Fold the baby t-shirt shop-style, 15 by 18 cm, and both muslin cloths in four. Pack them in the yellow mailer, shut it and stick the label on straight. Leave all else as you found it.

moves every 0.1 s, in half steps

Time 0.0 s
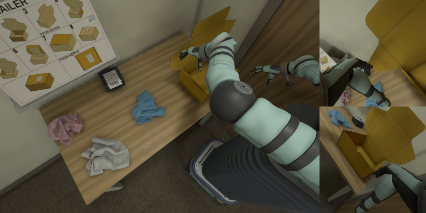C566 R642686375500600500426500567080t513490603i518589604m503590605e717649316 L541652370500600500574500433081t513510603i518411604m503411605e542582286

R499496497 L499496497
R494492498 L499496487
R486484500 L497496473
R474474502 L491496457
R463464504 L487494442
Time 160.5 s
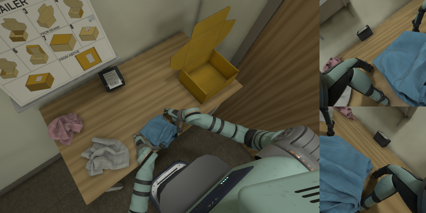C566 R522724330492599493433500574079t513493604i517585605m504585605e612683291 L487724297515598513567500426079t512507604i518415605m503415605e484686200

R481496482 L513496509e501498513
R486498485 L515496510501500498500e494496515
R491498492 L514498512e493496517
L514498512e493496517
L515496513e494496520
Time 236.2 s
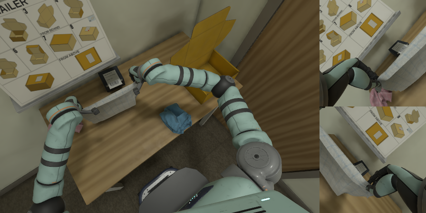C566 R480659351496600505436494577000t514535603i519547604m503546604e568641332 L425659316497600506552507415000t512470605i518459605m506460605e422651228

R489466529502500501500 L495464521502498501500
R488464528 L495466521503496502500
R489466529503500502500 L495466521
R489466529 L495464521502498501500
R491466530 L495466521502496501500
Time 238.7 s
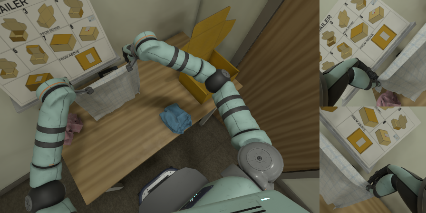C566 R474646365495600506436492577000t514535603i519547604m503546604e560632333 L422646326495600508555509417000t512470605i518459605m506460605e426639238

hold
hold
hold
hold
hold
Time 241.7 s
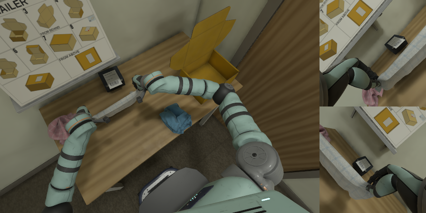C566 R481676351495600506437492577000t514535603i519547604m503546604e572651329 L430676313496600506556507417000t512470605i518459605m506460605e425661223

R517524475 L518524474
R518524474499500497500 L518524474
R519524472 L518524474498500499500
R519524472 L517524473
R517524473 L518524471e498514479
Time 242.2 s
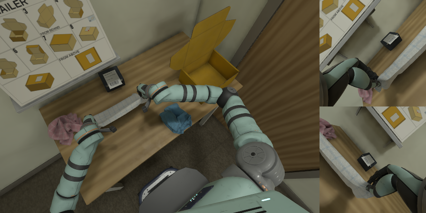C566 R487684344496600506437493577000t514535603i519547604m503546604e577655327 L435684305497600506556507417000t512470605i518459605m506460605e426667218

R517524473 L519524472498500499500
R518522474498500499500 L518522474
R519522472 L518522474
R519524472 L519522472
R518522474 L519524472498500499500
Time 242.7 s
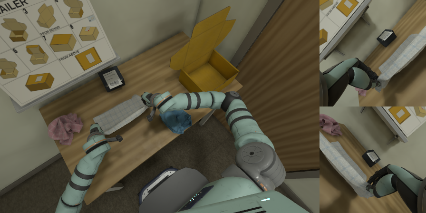C566 R492692337496600505437494577000t514535603i519547604m503546604e582660325 L441691298497600505556506417000t512470605i518459605m506460605e427672212

R519522472498500499500 L518524474
R519524472 L518522474
R518524474498498499500 L519524472498502499500
R517522473498498499500 L519522472
R517522473 L518522474498502499500
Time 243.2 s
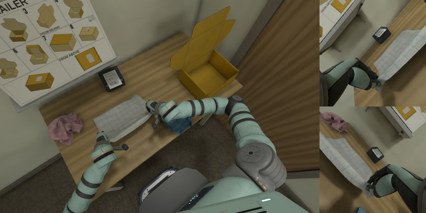C566 R497699330497600504436495577000t514535603i519547604m503546604e587664322 L446698291498600504555504417000t512470605i518459605m506460605e429676206

R519522472498498499500 L517522473
R519522472e516506491 L519522472498500499500
R519520472498498499500 L519522472497500498500
R519522472 L519522472
R519522472498500499500 L519520472498502499500
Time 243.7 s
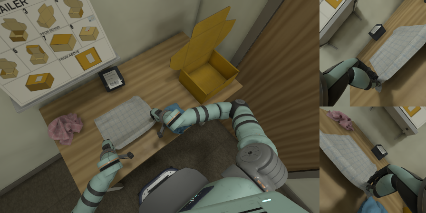C566 R502705323498600503435497576000t514535603i519547604m503546604e592667319 L451705285499600502555502416000t512470605i518459605m506460605e431680200

R519520472498500499500 L519520472
R518520471498498499500 L519520472498502499500
R518522471498498499500 L519522472
R519522472 L519522472498502499500e502506480
R518518474498498499500 L519520472498502499500e501504481
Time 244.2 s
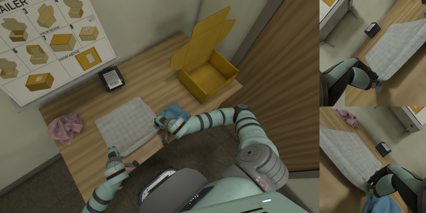C566 R508712315499600501434498575000t514535603i519547604m503546604e596670315 L457712277500600501553501415000t512470605i518459605m506460605e433683193

R516514477 L516516477
R511510484499500497500 L510510482498500499500
R507504490 L505502489
hold
L501498498
hold
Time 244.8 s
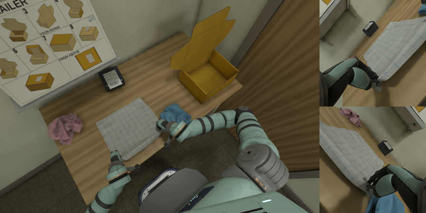C566 R510715312500600501434500575000t514535603i519547604m503546604e598672313 L459714274501600500553500415000t512470605i518459605m506460605e434684190

hold
hold
R498490503 L498490503
R495482507498500499500 L494482508
R492476511 L491476513498500499500
R490472515497500498500 L489472516496500499500
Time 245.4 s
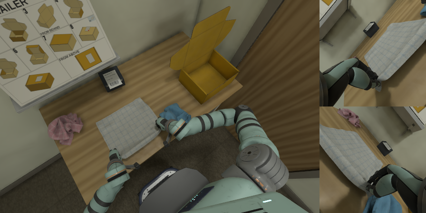C566 R509712314501600500434501575000t514535603i519547604m503546604e597670315 L458712275501600500553499415000t512470605i518459605m506460605e433684193

R487470518497502498500 L487470518496498499500
R488472521497502498500e484480520 L486472520497498498500
R488474521497502498500e484478520 L486476520
R486476520497502498500 L485478521496500499500
R485478521495502497500 L484480523494498498500
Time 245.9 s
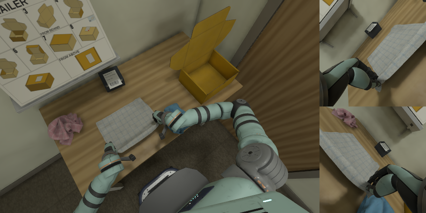C566 R505705320503600496435505576000t514535603i519547604m503546604e592666319 L454705282503600495553495416000t512470605i518459605m506460605e432681200

R483480525495502497500 L483480525495498497500
R482482526495502497500 L483482525495498497500
R482482526493502495500 L482482526495500497500
R482484526493502495500 L481482528495500497500
R481486528495502497500 L481486528495498497500
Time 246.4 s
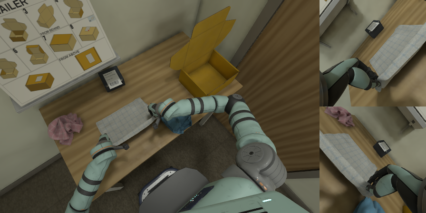C566 R501701326507599491437512577000t514535603i519547604m503546604e586662323 L449701288506599490554489417000t512470605i518459605m506460605e431677208

R481488528496502495500 L482488526495498497500
R482490526496502495500 L483490527495500497500
R482494526495500497500 L482496526495500497500
R482498529495502497500 L482498526495498497500
R483504527495502497500 L482502526495498497500
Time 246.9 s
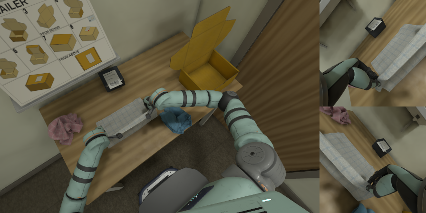C566 R495700335512598485439519577000t514535603i519547604m503545604e578659325 L443700297510598485555481418000t512470605i518459605m506460605e430673216

R482506526497502498500 L481506528495500497500
R481510528497502498500 L481510528495500497500
R481512528495502497500 L482512526495498497500
R482514526495502497500 L483514525497498498500
R481514523497502498500 L483516525497498498500
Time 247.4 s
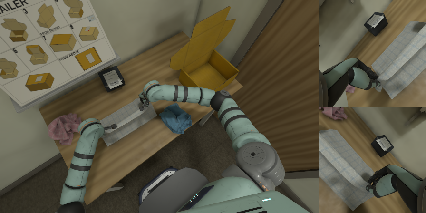C566 R489703343515597480441525577000t514535603i519547604m503545604e571659325 L438703305514597479555475420000t512470605i518459605m506460605e432670223

R485516521497502498500 L484516523495500497500
R486518520495502497500 L485516521495500497500
R486518520496500495500 L487518518497500498500
R489518519498500496500 L489518516497500498500
R489520516497500498500 L487520515497500498500
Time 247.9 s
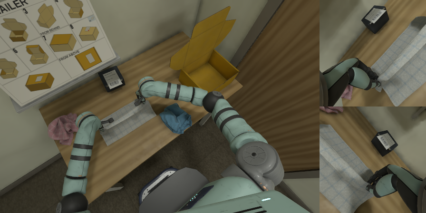C566 R485709349518595475443531576000t514535603i519547604m503545604e563659324 L433709311517595475554469421000t512470605i518459605m506460605e434667229

R490522515497500498500 L490524515497500498500
R491526513497500498500 L491526516497500498500
R493528514497500498500 L491528513497500498500
R491530513497500498500 L492528511497500498500
R490530510 L493528510
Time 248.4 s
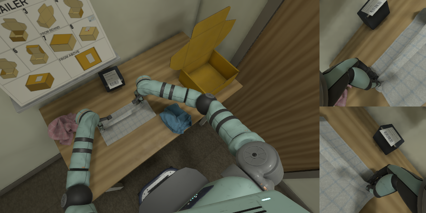C566 R482718354521593471444536575000t514535603i519547604m503545604e555660322 L430717315520593471553464423000t512470605i518459605m506460605e438664235

R495524507498500499500 L494524508498498499500
R499516504 L495516504
R500506500 L500506500500500500500
hold
hold
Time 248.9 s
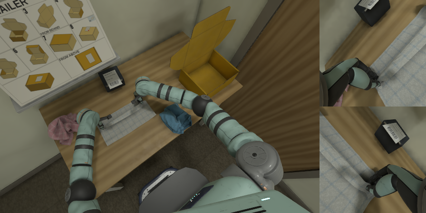C566 R481722355522593470444537574000t514535603i519547604m503545604e552661320 L429722317521593470553463424000t512470605i518459605m506460605e441663238

R501496498
hold
hold
L501498496502500501500i497516492
R502496497503500502500t500508497i498495498m500501500 L501498496503500502500t502483493i499507496m497500498
R502496497507502505500t499492500i499508500m500511501 L501496496505500503500t501501498i500488501m497486500
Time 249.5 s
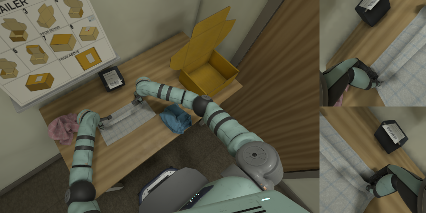C566 R481722355520594472444535575000t513535603i518547604m503547604e553661321 L429722317520594471553465423000t512469605i519458605m505459605e440663238

R502496497508502506500t499481502i499516501m500516501 L502496497508500506500t501515499i499479500m499481500
R501496496508500506500t499478502i500518501m500517501 L502498497510500507500t501519500i499480500m499479501
R501496496508500506500t500484502i500512501m500511501 L502498497508500506500i499484499m499485500
R502496497508500506500m500505500 L501498496509500504500t500508500i499493500m499492500
R502496497510500507500t500498500 L501496496509500504500t500502500i500497500
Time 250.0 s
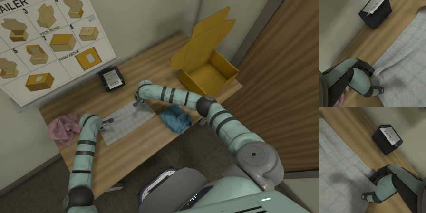C566 R481722355516596478443527578036t513515605i518564605m503564605e557663321 L429722317515596478555474421037t513486605i518436605m503436605e438667233

R502498497510500507500 L503496495508500506500
R502498497508500506500 L503498495508500506500
R501496498507500505500 L501498496507500505500
R501498498505500503500 L499498497505500503500
hold
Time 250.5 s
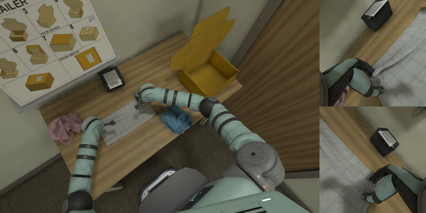C566 R481722355510598485442518579037t513515605i518564606m503564605e561665321 L429723317510598485556481419038t513486605i518436605m503436605e437669230

hold
hold
R498498499505500503500 L500496500507500505500
R496498499513500506500 L501498503511500508500
R493500503518500510500 L500500507518500510500
R489500509520500514500 L495500514522500513500
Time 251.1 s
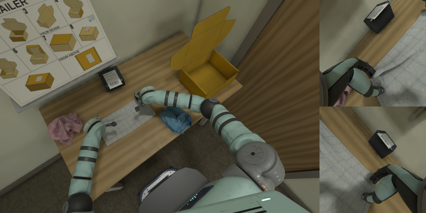C566 R480723356507599491441511580037t513515605i518564606m503564605e563666320 L429723318506599491557489418038t513486605i518436605m503436605e437671227

R486500517516500511500 L488498521518500510500
R480498525510500507500 L482498526510502507500
R473496535507500505500 L474498533507500505500
R473496539 L473498539
R474496538503500502500 L471496538503500502500
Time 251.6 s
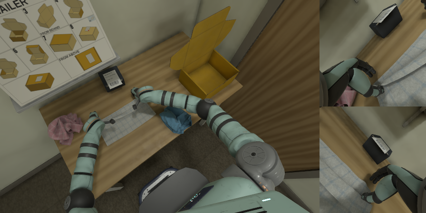C566 R474723363499600502441498580037t513515605i518564606m503564605e556665319 L424723326499600502557502418038t513486605i518436605m503436605e439668233

R477494533505500503500 L477494533505500503500
R486492520 L486490520
R494488508503500502500 L494486505503500502500
R500474500 L498474496
R503458495 L500460490
